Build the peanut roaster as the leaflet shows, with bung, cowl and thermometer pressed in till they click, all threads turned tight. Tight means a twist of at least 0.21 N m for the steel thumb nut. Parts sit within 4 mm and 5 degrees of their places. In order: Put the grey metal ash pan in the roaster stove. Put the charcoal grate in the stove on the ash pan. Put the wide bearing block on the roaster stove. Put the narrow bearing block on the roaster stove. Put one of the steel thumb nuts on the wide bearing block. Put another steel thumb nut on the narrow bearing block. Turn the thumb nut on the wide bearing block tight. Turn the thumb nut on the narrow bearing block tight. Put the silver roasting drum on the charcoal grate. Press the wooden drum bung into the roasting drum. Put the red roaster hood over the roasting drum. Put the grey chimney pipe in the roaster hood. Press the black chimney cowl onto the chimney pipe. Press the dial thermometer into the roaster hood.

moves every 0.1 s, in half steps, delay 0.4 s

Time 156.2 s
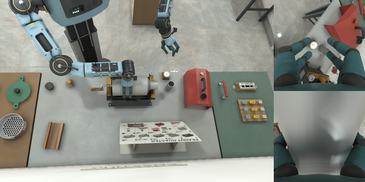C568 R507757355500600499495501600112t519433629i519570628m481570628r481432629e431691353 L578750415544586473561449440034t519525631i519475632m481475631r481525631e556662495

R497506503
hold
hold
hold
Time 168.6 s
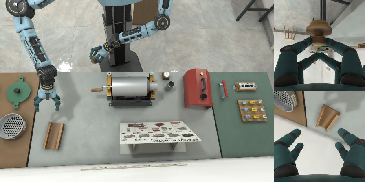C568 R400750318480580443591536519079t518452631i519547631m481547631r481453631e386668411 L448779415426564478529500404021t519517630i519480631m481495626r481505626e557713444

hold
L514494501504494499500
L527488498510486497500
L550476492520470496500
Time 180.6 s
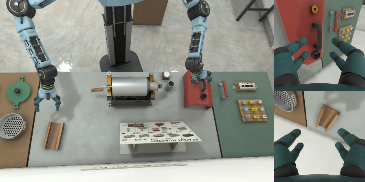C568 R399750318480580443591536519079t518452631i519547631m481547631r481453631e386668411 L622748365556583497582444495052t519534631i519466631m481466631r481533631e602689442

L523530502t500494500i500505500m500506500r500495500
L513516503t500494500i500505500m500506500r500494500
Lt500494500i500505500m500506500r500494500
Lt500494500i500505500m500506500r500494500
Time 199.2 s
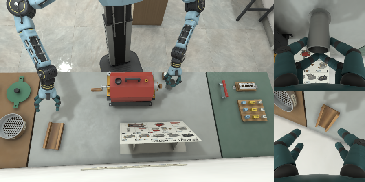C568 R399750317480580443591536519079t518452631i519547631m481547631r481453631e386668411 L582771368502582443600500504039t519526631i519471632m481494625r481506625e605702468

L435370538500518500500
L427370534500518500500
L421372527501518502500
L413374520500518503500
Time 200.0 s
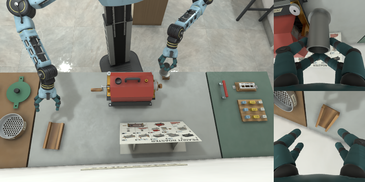C568 R399750318480580443591536519079t518452631i519547631m481547631r481453631e386668411 L561732378492582443599500487038t519526631i519471632m481494625r481506625e613692470

L376416473500518500500
L371430464498518501500
L369448455500518503500
L367464449500518503500
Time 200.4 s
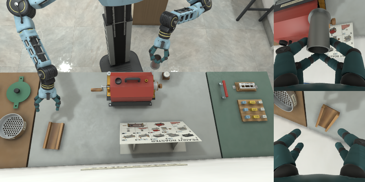C568 R399750318480580443591536519079t518452631i519547631m481547631r481453631e386668411 L542713377486582444597501476038t519526631i519471632m481494625r481506625e606693453

L371484441498518501500
L377504436497518503500
L396524433497516503500
L415538438497514503500
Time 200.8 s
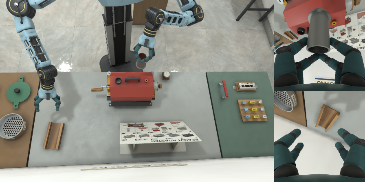C568 R399750317480580443591536519079t518452631i519547631m481547631r481453631e386668411 L519703369479582447594502466038t519526631i519471632m481494625r481506625e590691433

L444546451497512503500
L466546466497508503500
L486536480
L496526493498502501500
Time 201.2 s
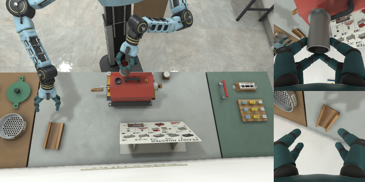C568 R399750317480580443591536519079t518452631i519547631m481547631r481453631e386668411 L498706357474582449590502457038t519526631i519471632m481494625r481506625e574688424

L502514499
hold
hold
hold
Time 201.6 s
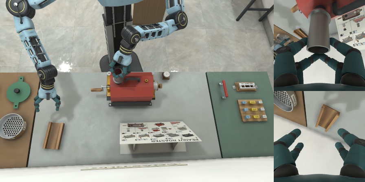C568 R399750318480580443591536519079t518452631i519547631m481547631r481453631e386668411 L493713352472581449589502454038t519526631i519471632m481494625r481506625e569689423

hold
hold
L504498505
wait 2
L503498503
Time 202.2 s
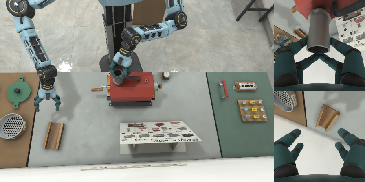C568 R399750318480580443591536519079t518452631i519547631m481547631r481453631e386668411 L494714352471581449588502453038t519526631i519471632m481494625r481506625e569690423

Lt500477493i501538483
hold
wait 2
L500502503
L500506503503500500500
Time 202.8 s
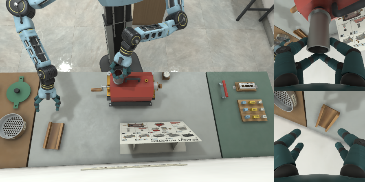C568 R399750318480580443591536519079t518452631i519547631m481547631r481453631e386668411 L494714352471581449588502453039t519526631i519471632m481494625r481506625e570690423

L500510503
L503512503
L503512503
L503512503
L503512503
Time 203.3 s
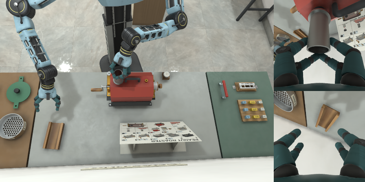C568 R399750318480580443591536519079t518452631i519547631m481547631r481453631e386668411 L494715352471582450588502453039t519526631i519471632m481494625r481506625e569690423

L501512504
L501512504
L501512504
L503512503
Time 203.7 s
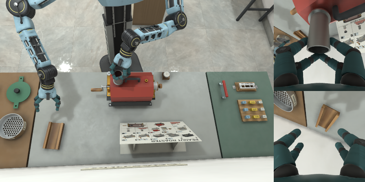C568 R399750318480580443591536519079t518452631i519547631m481547631r481453631e386668411 L494717352471582450588503453039t519526631i519471632m481494625r481506625e569691424

L503510503
hold
hold
hold
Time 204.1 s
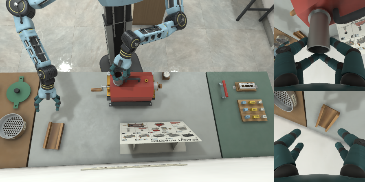C568 R399750318480580443591536519079t518452631i519547631m481547631r481453631e386668411 L494720352471582450588503453039t519526631i519471632m481494625r481506625e569692425

L503498503
hold
hold
hold
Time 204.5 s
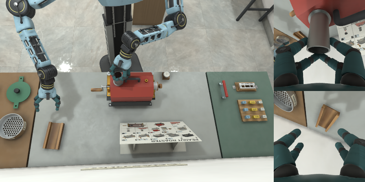C568 R399750318480580443591536519079t518452631i519547631m481547631r481453631e386668411 L494720352471582450588503453038t519526631i519471632m481494625r481506625e569692425

hold
Li501538483
hold
Lm500510494r500490494
Lt499478494i500537484m500509495
R498502510503500500500 Lt500489498i500519495m500504498r500496498
R494506521509500498500 Lt500501500i500499500m500498500r500502500
R483518545516500494500 Lt501502499i500497500m500496500r500505500
R472530570525500492500 Lt500504500i500496500m500494501r500506501
R458544597533502493500 L502494506t500511500i500490500m500479504r500521504
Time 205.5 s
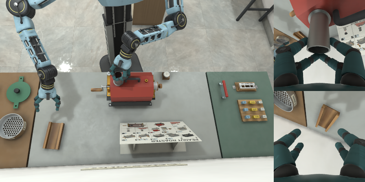C568 R399750318480580443591536519079t518452631i519547631m481547631r481453631e386668411 L494720352471582450588503453039t518526631i519471632m481494625r481506625e569692425

R451552616539502494500 L503490510t500518500i500483499m500470505r500529505
R445558625542502491500 L508478516t500511499i500489499m500473504r500527504
R444562630544502490500 L513466523t500505500i500497499m500481502r500518502
R443564622543502486500 L520454530r500510501
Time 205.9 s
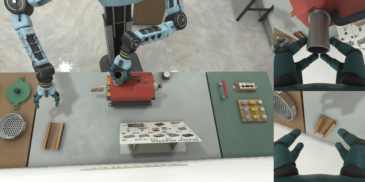C568 R395755328483587455592530523079t518452631i519547631m481547631r481453631e383665415 L494720352471582450588503453049t519531631i519466632m481487626r481513627e569692425

R448566613541500484500 L526448538
R459566591536500481500 L540452545497500497500
R471560568530500483500 L558466551498500494500
R483548542521500485500 L577492556494506487500
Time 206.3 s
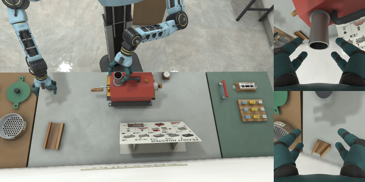C568 R385767351488597478594518528079t518453631i519547631m481547631r481453631e381662419 L495715355471582450588503453070t519542631i519457631m481460631r481539631e572691425

R492532525 L595520559493512479500
R497518513506500498500 L609546560492520468500
L615564561492526462500
L615578558493532457500
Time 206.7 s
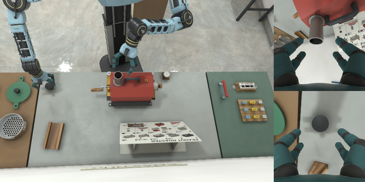C568 R378778364499600497595502530079t518453631i519547631m481547631r481453631e382666417 L504709363474581448588499453069t519542631i519458631m481459631r481542631e581691428

R501498502500500500500 L613586555494536455500
L610592552497540456500
L608596549498540457500
L605600546500538456500
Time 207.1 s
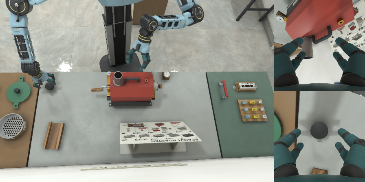C568 R378780365500600500595500530079t518453631i519547631m481547631r481453631e383668417 L524719373483583447578478441069t519542631i519458631m481458631r481542631e598691440

L604602544501536457500
L596598538502532462500
L586590532503526469500
L566570526501518479500
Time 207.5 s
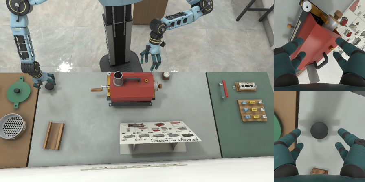C568 R378780365500600500595500530079t518453631i519547631m481547631r481453631e383669417 L545738382494585448550457424069t519542631i519458631m481458631r481542631e610688454

L547550519500510487500
L526528512
L512514505500500497500
hold
